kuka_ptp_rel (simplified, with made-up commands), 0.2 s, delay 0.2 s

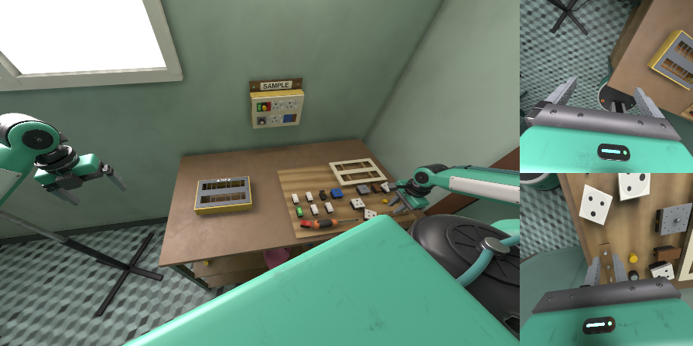R joints 78 111 -116 101 88 -53 -85, 232 -699 71, 0 1 -100, 96 -27 0, 24. L joints 64 46 -52 104 76 -112 49, 579 276 295, 0 0 -100, 0 -100 0, 110. Torso joints 706. Base. Head -24 49. Camera 124 -34 714, 60 -27 -75, -41 -91 0

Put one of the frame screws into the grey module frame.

R: PTP_REL {A1 -0.09, A2 0.00, A3 -0.01, A4 0.04, A5 -0.41, A6 0.29, A7 0.16}
